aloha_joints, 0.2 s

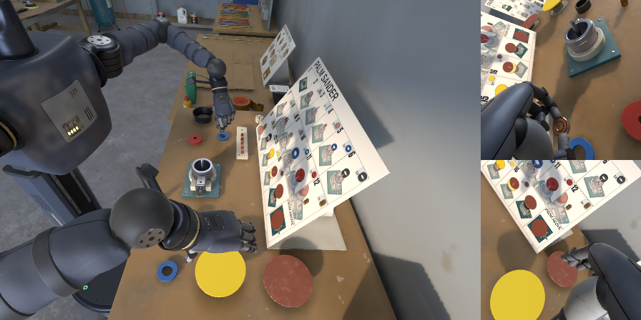R joints 95 59 -87 103 -90 60 -172, 564 -218 196, 0 0 -100, 79 61 0, 96, tips 15 -12 123, 21 106 124, 4 106 125, -13 107 122, -28 104 102. L joints 80 86 -93 117 106 -48 -39, 423 316 70, 0 1 -100, -50 86 0, 10, tips 18 -29 107, 18 -64 108, 6 -44 64, -10 -41 57, -21 -40 52. Torso joints 684. Base. Camera 624 -430 656, -10 70 -70, 98 20 6
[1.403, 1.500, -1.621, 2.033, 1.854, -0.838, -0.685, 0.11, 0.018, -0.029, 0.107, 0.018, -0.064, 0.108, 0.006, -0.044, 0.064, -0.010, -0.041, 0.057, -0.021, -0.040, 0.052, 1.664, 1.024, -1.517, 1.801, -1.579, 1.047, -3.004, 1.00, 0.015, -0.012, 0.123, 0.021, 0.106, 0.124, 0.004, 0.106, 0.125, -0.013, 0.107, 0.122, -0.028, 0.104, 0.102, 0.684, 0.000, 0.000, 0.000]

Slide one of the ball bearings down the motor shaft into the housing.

[1.493, 1.401, -1.683, 2.144, 1.696, -0.807, -0.403, 0.00, 0.018, -0.031, 0.105, 0.019, -0.060, 0.106, 0.006, -0.045, 0.063, -0.010, -0.041, 0.057, -0.021, -0.040, 0.052, 1.662, 1.025, -1.518, 1.801, -1.580, 1.044, -3.005, 1.00, 0.015, -0.012, 0.123, 0.021, 0.106, 0.124, 0.004, 0.106, 0.125, -0.013, 0.107, 0.122, -0.028, 0.104, 0.102, 0.684, 0.000, 0.000, 0.000]
